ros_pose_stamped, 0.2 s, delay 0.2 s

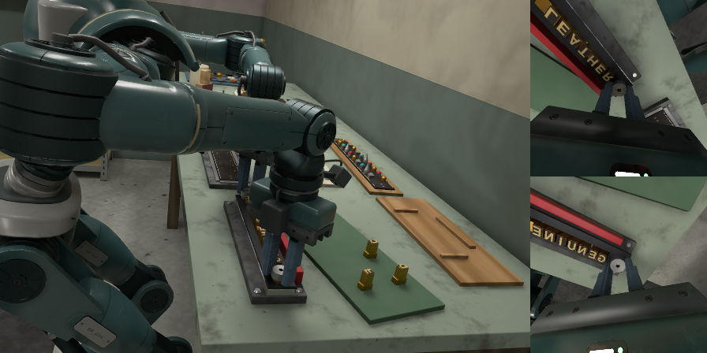R 226 -417 846, 0 0 -100, 48 -88 0, 23. L 281 -149 845, -1 0 -100, -48 88 1, 22. Base. Camera -49 -905 1201, 40 84 -36, 92 -37 14
right_pose: {position: {x: 0.2264, y: -0.4173, z: 0.8464}, orientation: {x: -0.968, y: -0.250, z: 0.000, w: 0.002}}
right_gripper: {position: 0.0234}
left_pose: {position: {x: 0.2810, y: -0.1492, z: 0.8455}, orientation: {x: 0.246, y: -0.969, z: -0.003, w: 0.002}}
left_gripper: {position: 0.0225}
base: {forward: 0.0000, left: 0.0000, turn_left: 0.000}

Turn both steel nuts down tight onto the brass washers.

right_pose: {position: {x: 0.2284, y: -0.4183, z: 0.8463}, orientation: {x: -0.893, y: -0.450, z: 0.000, w: 0.002}}
right_gripper: {position: 0.0384}
left_pose: {position: {x: 0.2810, y: -0.1472, z: 0.8455}, orientation: {x: 0.449, y: -0.894, z: -0.002, w: 0.003}}
left_gripper: {position: 0.0375}
base: {forward: -0.0001, left: 0.0000, turn_left: 0.000}
